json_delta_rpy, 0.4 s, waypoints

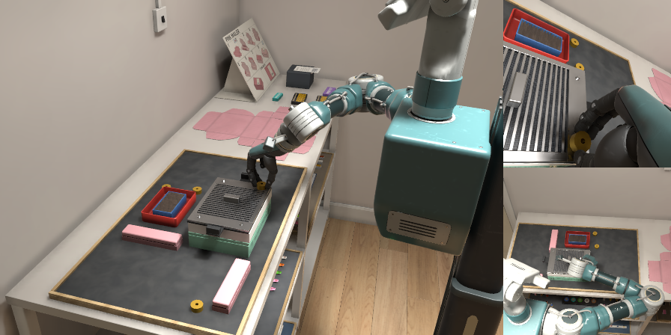R 431 -151 110, 0 0 -100, 96 -28 0, 17, tips 12 29 124, 25 61 126, 6 61 125, -10 43 56, -22 42 51. Base. Camera 20 855 743, 35 -81 -48, -91 -41 2

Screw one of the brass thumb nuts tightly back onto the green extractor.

{"arm": {"position": {"x": 0.4, "y": -1.0, "z": 0.2}, "rotation": {"roll": -0.1, "pitch": 0.1, "yaw": -23.4}, "grip": 0.02, "thumb": {"thumb_x": 10.0, "thumb_y": 18.3, "thumb_z": -5.8}, "index": {"index_x": -2.6, "index_y": -9.2, "index_z": -3.0}, "middle": {"middle_x": -0.3, "middle_y": -8.1, "middle_z": -3.5}, "ring": {"ring_x": -0.1, "ring_y": 0.3, "ring_z": -0.1}, "little": {"little_x": 0.4, "little_y": 0.0, "little_z": -0.1}}, "base": {"forward": 0.2, "left": 0.0, "turn_left": 0.0}}
